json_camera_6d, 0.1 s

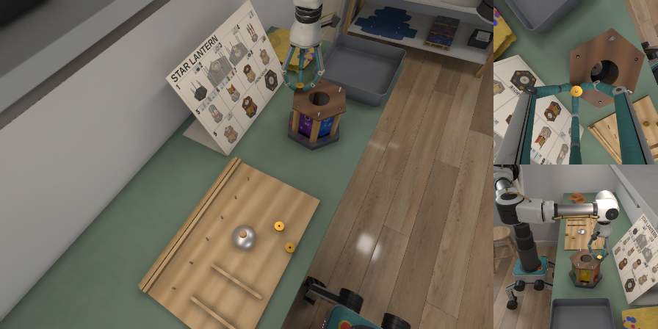R 159 -238 781, 8 52 85, -12 85 -51, 19, tips 0 -15 199, 15 9 199, -15 7 199. Base. Camera 706, -8 -52 -85
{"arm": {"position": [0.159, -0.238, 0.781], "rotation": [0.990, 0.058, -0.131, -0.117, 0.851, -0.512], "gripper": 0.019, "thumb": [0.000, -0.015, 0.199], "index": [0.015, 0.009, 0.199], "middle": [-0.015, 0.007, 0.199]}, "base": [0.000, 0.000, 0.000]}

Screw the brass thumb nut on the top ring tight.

{"arm": {"position": [0.159, -0.238, 0.781], "rotation": [0.689, 0.586, -0.427, -0.720, 0.619, -0.312], "gripper": 0.005, "thumb": [0.000, -0.003, 0.196], "index": [0.003, 0.002, 0.195], "middle": [-0.002, -0.002, 0.194]}, "base": [0.000, 0.000, 0.000]}
